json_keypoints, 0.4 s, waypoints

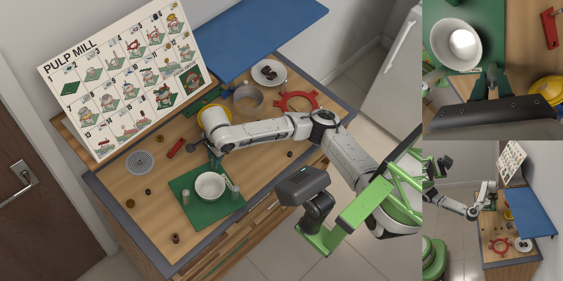R 856 106 97, 0 0 -100, 99 -10 0, 23. Base. Camera 341 601 1359, 39 -36 -85, -68 -74 0
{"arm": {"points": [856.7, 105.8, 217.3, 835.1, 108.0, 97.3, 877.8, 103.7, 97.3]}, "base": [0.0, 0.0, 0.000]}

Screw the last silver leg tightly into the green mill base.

{"arm": {"points": [856.9, 106.1, 216.9, 829.9, 108.9, 97.0, 883.5, 103.3, 96.9]}}
